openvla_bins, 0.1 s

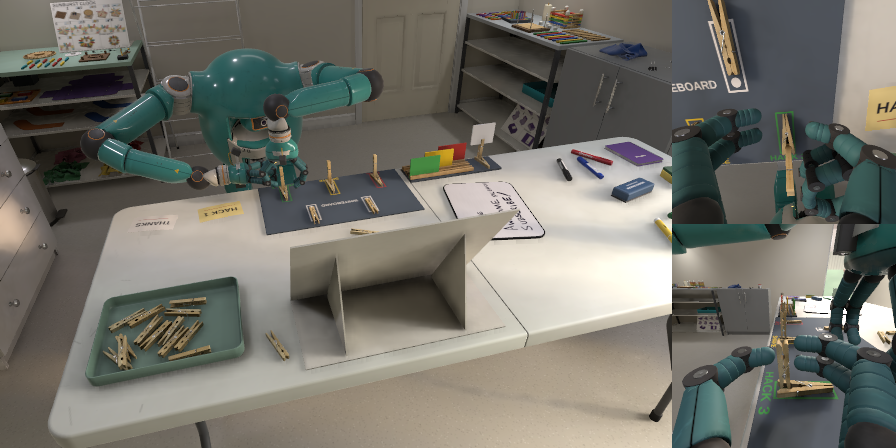R -179 -168 1365, 97 -14 18, 23 49 -84, 18, tips 0 -18 128, 12 18 130, -12 17 130. L -147 -112 1307, 3 83 56, -99 8 -6, 44, tips 0 31 132, 12 -31 135, -12 -30 134. Base. Camera 1451, -3 -82 -57

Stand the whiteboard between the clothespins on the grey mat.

125 118 121 102 128 127 24 128 128 128 128 128 128 128 128 128 129 127 127 129 123 127 165 128 133 130 128 125 128 128 125 128 128 128 128
